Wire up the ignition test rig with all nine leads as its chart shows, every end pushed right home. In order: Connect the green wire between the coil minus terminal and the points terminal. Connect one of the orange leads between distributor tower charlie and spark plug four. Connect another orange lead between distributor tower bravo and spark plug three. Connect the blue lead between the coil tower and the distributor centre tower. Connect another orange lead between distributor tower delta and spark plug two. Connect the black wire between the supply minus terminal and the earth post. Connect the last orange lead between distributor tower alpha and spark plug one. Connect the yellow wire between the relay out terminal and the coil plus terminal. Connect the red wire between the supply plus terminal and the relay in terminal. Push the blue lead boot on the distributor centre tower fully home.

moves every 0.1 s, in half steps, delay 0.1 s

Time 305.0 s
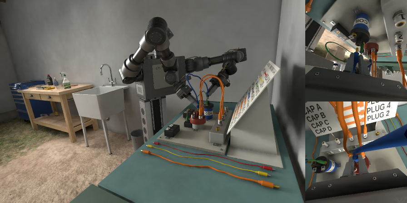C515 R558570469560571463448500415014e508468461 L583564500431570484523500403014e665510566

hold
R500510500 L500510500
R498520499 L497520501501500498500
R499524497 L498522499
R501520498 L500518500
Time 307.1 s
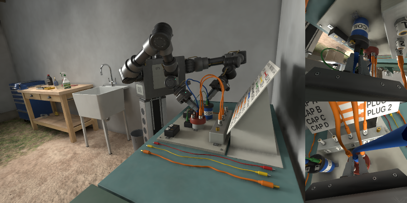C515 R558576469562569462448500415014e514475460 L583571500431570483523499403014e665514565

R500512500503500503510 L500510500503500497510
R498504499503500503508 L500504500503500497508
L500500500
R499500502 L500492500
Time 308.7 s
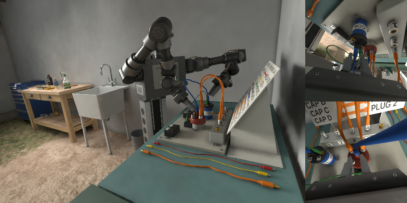C515 R554577472563571469455500411022e514465469 L587565501431571484523500403022e666511569

hold
L497500503
hold
hold
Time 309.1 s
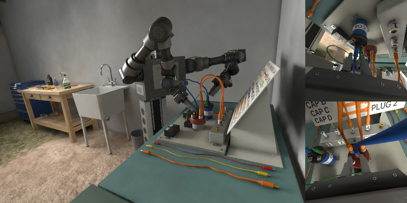C515 R554577472563571469455500411022e513465469 L587565501431571484523500403022e666511569

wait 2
R498496499 B500500499
R499496502 L499498502 B500500497
R501496503499500497500 L500498504 B500500494
R504494502499498497500 L502500505500498500500 B500500491
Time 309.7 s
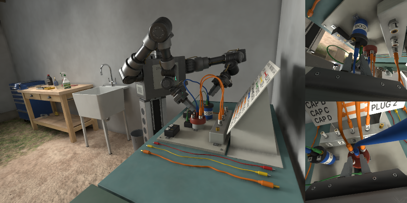C515 R554577472563571469455500411022e514465469 L587565501431571484523500403022e666511569

R505494502 L504500506 B500500488
R507496503499498497500 L505500509500496500500 B500500485
R508494506499496497500 L507498514 B500500483
R511492509499494497500 L510498518500494500500 B500500481
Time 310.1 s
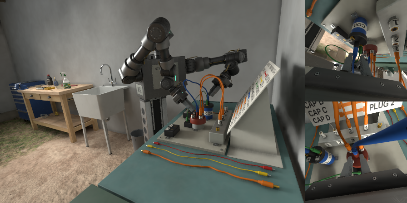C515 R553577471562572468454500411022e510466469 L586565500431571485521500402022e666511566

R516492509499494497500 L511498518500494500500e503496532 B500500479
R519492511500494496500 L513500519501492498500 B500500478
R521490512498494495500 L514500522501492498500 B500500477
R521490512498494495500 L518500524500492500500 B500500477
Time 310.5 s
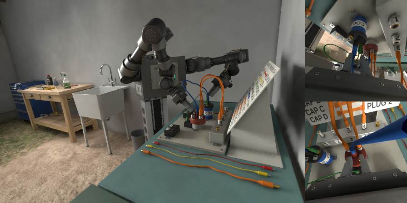C515 R551578471560573467453500412022e504467467 L585565499431571486520500402022e667511563

R525490513498492495500e499502497 L517498525498492499500 B500500477
R525490513499492493500e497504492 L517498525498492499500 B500500478
R523490513499492493500e497504492 L517498525500490500500 B500500478
R523490513499492493500e497504492 L516500523500490500500 B500500480
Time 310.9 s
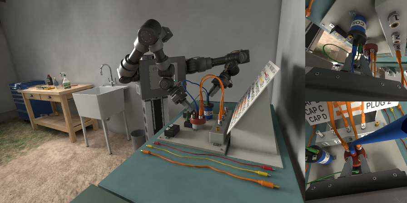C515 R551578471560573466452499412022e498468467 L585565498431571486519500402022e668513562

R523490513499492493500 L516500523500492500500 B500500482
R521490512499494493500 L516498523500492500500 B500500484
R519490511501494494500 L514498522501492498500 B500500486
R517490510500494496500 L511498518501494498500 B500500489
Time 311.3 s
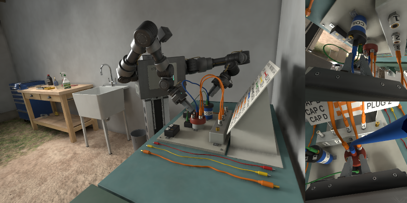C515 R551578471560572467452499412022e493469467 L585565499430570486520500402022e668515562

R514490508498496495500 L510500518500496500500 B500500492
R510492507498496495500 L509500513500496500500
R508492506 L508500512500496500500 B500500499
R506492505500498496500 L505498509500496500500
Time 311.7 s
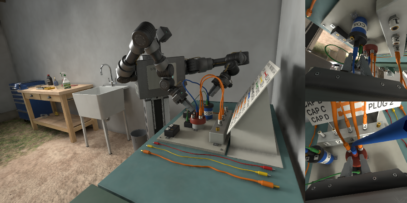C515 R552577471561572468454499411022e492470467 L586565500431571485521500402022e668516564

L501498507
R502494501
hold
hold
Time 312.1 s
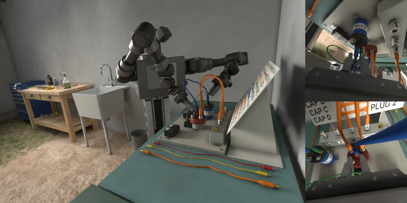C515 R554577472562572468455500411022e491470467 L587565501431571484523500403022e668517567

hold
R497500512499500497500
R496500523497498497500e510510498
R501498531498496495500e513518495
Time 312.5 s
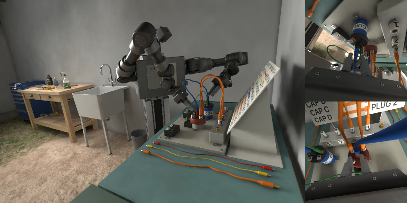C515 R554577473562572469455500411022e492470467 L587565501431571484523500403022e668517567

R506496531497496492500e514524493
R507496532495496487500e519530491
R507494532492494483500e520536489
R505490528491492481500e518538489
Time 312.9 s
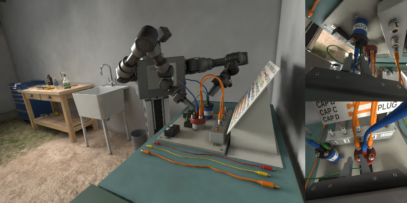C515 R555577480568566469458500409022e495475466 L587565501431571484523500403022e668517567

R502490521491492481500e517534492
R499490513493494481500e516524499
R497492507493496486500e513518500
R498496504495498491500e509510500
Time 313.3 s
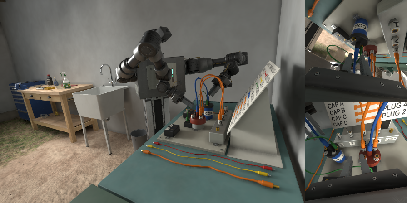C515 R555575484577555469463500407022e498482464 L587565501431571484523500403022e668517567

hold
hold
hold
hold
R495470496504498511500 L504472502
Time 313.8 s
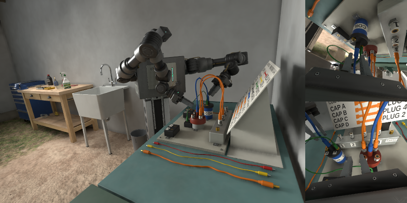C515 R555575484579553469463500407022e499483464 L587565502431571484523500403022e668517567

R491436491508496521500 L508444501
R486406492510496522500 L507428503
R486394496507496519500 L504426502
R493380497505496513500 L504420502
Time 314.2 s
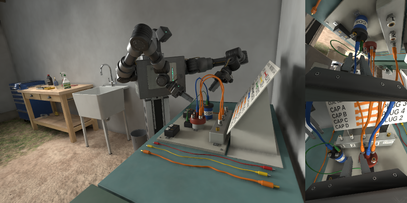C515 R554564483573562472465500406022e486471463 L588556502431571484523500403022e668515569

R499372497505498509500 L503412499501502498500
R499370493504502506500e401422549 L498398495500504496500
R494376484504504506500e409436551 L492390488501506492500
R487394466506506511500e422458537 L483398475501510487500e481420430
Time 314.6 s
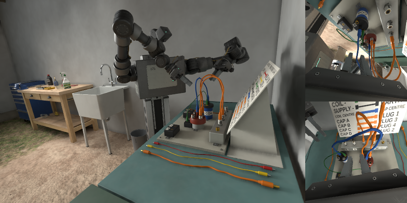C515 R553539482569568475466500406022e465452471 L589538502432572484522500402022e668509566

R482416443510510518500e439476523 L475416458502518481500e469402404
R475448414513516526500 L465448436502528472500e446390377
R471470395516522532500 L459470417502534466500e421378365
R468486391516524532500 L456486414501536465500e403374381
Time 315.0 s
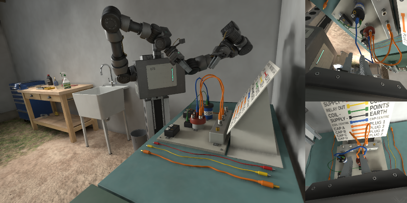C515 R550521471558577474459501409022e451446477 L585521494441580493510498401022e662491548

R471494405515520529500 L460492424499532469500e397382413
R479496431511514520500 L473496448498524475500e414410448
R487496457507510514500 L484496467499514484500e436438471
R494498480 L494500484499506493500e467470490
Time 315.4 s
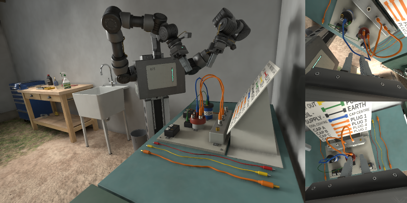C515 R544518451538589477447501415022e455447476 L577518479459591505487500401022e642467528

L501500494499502497500
hold
hold
hold
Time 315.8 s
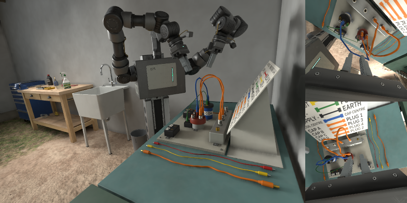C515 R543518449535591477445500417022e456447476 L576518477463593506484500401022e638463527

hold
hold
L501500498
hold
hold
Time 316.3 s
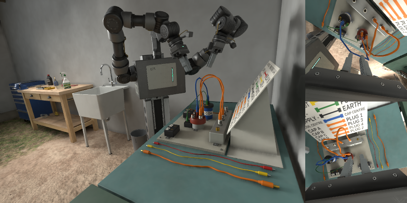C515 R543518449535591477445500417022e456447476 L576518476463593506484500401022e638463527

hold
B500500502
B500500508
B500500518
B500500528
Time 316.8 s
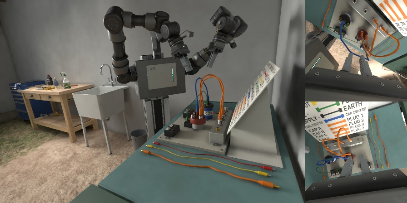C515 R545518449536591478446500416022e457447476 L577518477463593505486500401022e638463528

R504500502 B500500538
L503500503 B500500546
B500500554
R501500503 B500500561
